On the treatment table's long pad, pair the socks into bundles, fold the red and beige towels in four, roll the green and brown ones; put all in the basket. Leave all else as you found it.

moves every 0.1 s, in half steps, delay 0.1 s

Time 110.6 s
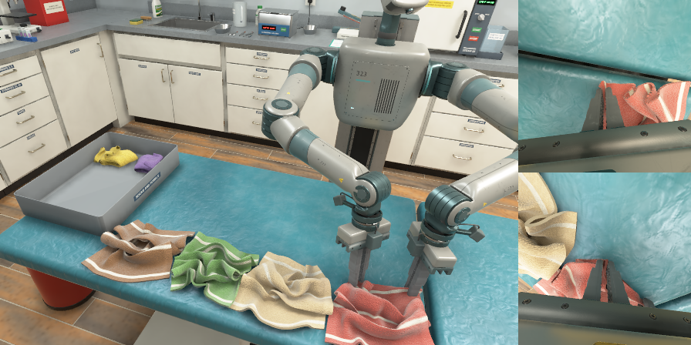C534 R566675393501598481589507544010e517598475 L600675387495600493503493400006e676587431

R500504504500500500497
R501504503
hold
hold
hold
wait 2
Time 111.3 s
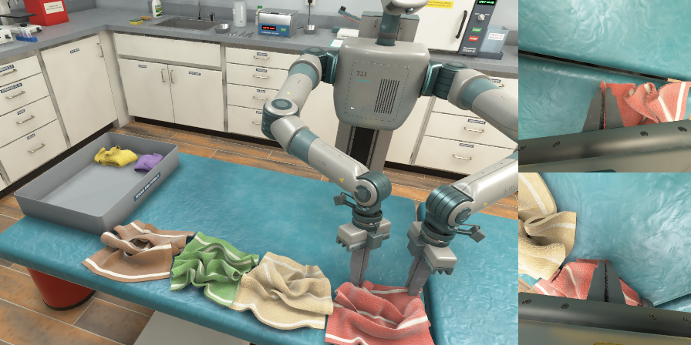C534 R567675393501598481589508544003e517598475 L600675387495600493503493400005e676587431

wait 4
R496492507500492500500 L502492504500504500500
R491478513501484503500 L506478506497508501500
R485458519500470507500 L510458507494512501500
R483440527501462510500 L513438509492516502500e528464504
R484428532500454512500 L515426514492518502500e532458506
R483424537500452512500e469448511 L515422517492520502500e535454508
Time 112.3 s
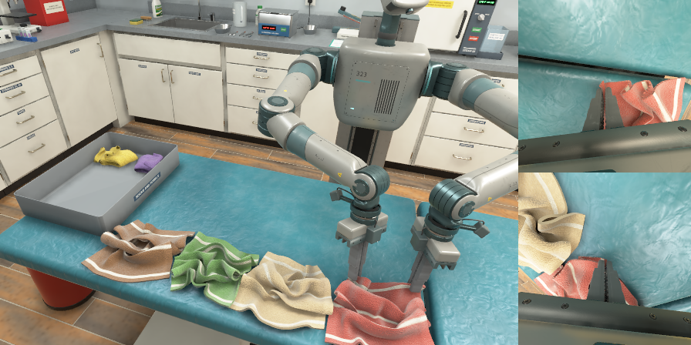C534 R565669396500598481581511558003e512593477 L601669387493599490497490401005e682582431

R483424541499454513500 L517422521488520500500
R486420543495458516500 L518418524487518499500
R489418550491462518500 L519416529482518498500
R493416555490464520500 L519416536482518498500
R495414559490464520500 L522414540479518499500
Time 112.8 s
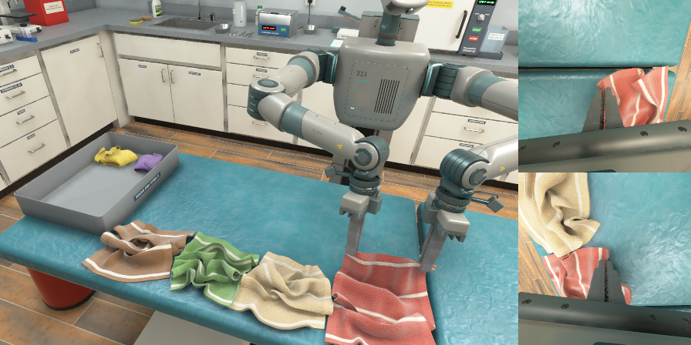C534 R562655403497598479561519577003e506584480 L605655391492598484485483403005e688575433

R499414561491464518500e471436522 L521414545479518499500
R500414562491464518500 L522414547481518497500
R500414562491466518500 L521414549481516497500e540450523
R501414560487474516500 L517414551481512500500e539450525
R505414558485482512500 L515414550480508501500e540452526
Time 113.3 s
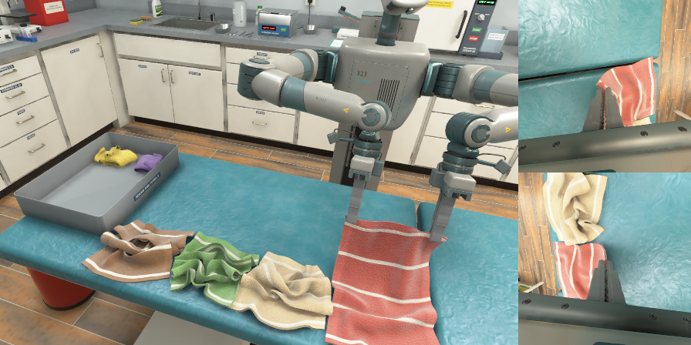C534 R562638415491595470538531587003e499571485 L609638399490595471474469409005e698565437

R506414557483492511500 L515416550481504504500e536458526
R507416555480496509500 L515416550480502506500e538460527
R507416555480498509500 L515416550480502506500
R507416555480500506500 L514414552480500506500
R509414556480500506500 L513414554480500506500
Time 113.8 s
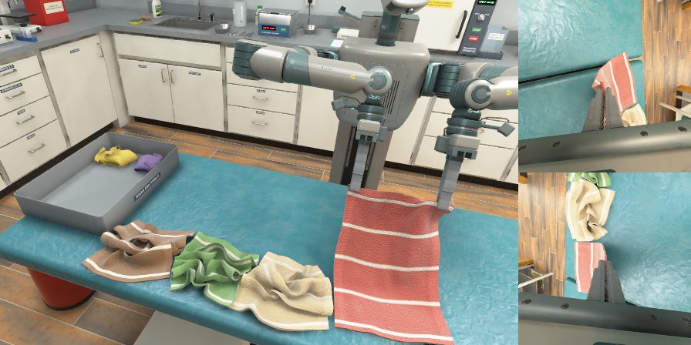C534 R564622425486590458528544585003e496559490 L612622409486590458472456415005e706556443

R509414556480500506500 L513414554480500506500
R509416556480500509500 L513416554480500506500
R509416556480500509500 L512416555480500506500
R512416555480500509500e511434526 L512416558480500506500e518454531
R513416554480500506500 L511416557480500506500e515452531
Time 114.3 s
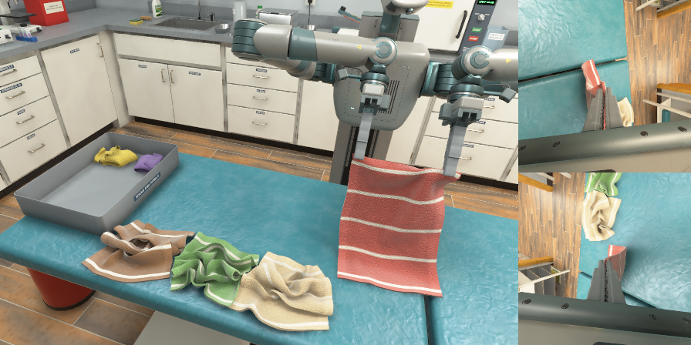C534 R566604437482581445525558577003e496545496 L615604420482582445474442422005e712546450

R512426548482500505500 L510426551482500505500e512456529
R509440541485500505500 L505440544485500505500
R506462528 L503462528
hold
hold
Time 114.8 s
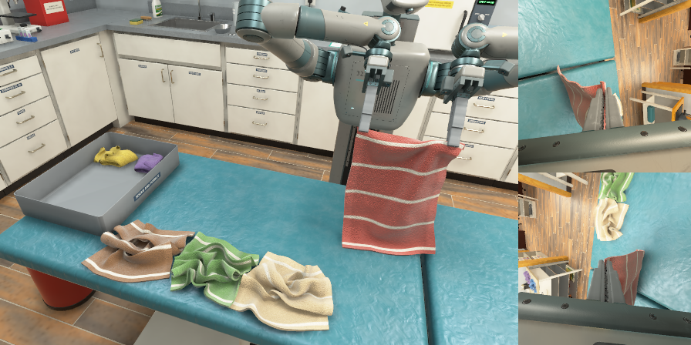C534 R568592445479575437523566571003e498536500 L617592428479575438476434429005e714540454

hold
hold
L500496504497500501500
hold
R499498502
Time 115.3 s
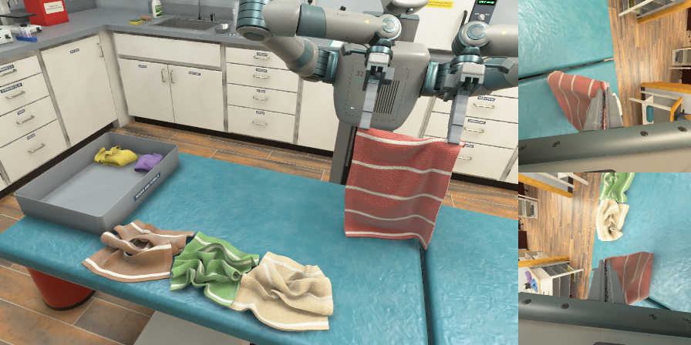C534 R568591445479574437523567571003e499535500 L617591429479575437476434429005e714539454

hold
hold
hold
hold
hold
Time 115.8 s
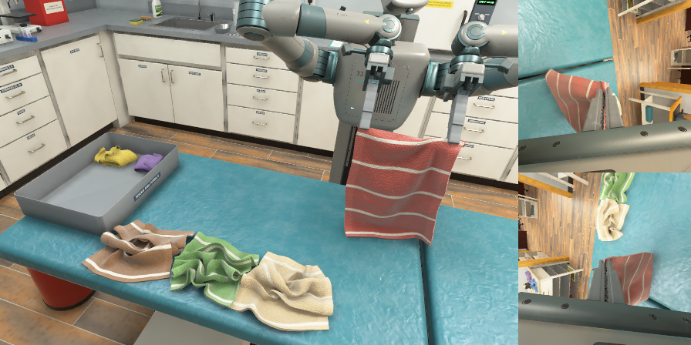C534 R568591445479575437523567571003e499535500 L617591429479574437476433429005e714539454

hold
hold
hold
hold
hold
